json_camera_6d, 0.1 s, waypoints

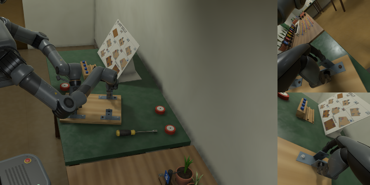R -172 2 1964, -10 80 59, 18 -57 80, 19, tips 16 22 123, 26 72 124, 6 45 64, -14 43 57. L -357 95 1803, -9 82 57, -27 -57 78, 21, tips 16 -20 123, 26 -69 125, 6 -45 63, -14 -43 57. Base. Camera 2022, 9 -81 -58
{"right": {"position": [-0.172, 0.002, 1.964], "rotation": [-0.979, -0.184, 0.088, 0.179, -0.572, 0.800], "gripper": 0.019, "thumb": [0.016, 0.022, 0.123], "index": [0.026, 0.072, 0.124], "middle": [0.006, 0.045, 0.064], "ring": [-0.014, 0.043, 0.057]}, "left": {"position": [-0.357, 0.095, 1.803], "rotation": [-0.958, 0.084, -0.272, -0.271, -0.567, 0.778], "gripper": 0.021, "thumb": [0.016, -0.020, 0.123], "index": [0.026, -0.069, 0.125], "middle": [0.006, -0.045, 0.063], "ring": [-0.014, -0.043, 0.057]}, "base": [0.000, 0.000, 0.000]}

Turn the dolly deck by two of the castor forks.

{"right": {"position": [-0.175, 0.001, 1.962], "rotation": [-0.980, -0.183, 0.080, 0.172, -0.576, 0.799], "gripper": 0.005, "thumb": [0.020, 0.044, 0.117], "index": [0.024, 0.050, 0.117], "middle": [0.006, 0.044, 0.064], "ring": [-0.013, 0.042, 0.057]}, "left": {"position": [-0.356, 0.093, 1.804], "rotation": [-0.961, 0.080, -0.264, -0.262, -0.567, 0.781], "gripper": 0.007, "thumb": [0.020, -0.041, 0.118], "index": [0.024, -0.047, 0.117], "middle": [0.006, -0.045, 0.063], "ring": [-0.013, -0.042, 0.057]}, "base": [0.000, 0.000, -0.001]}
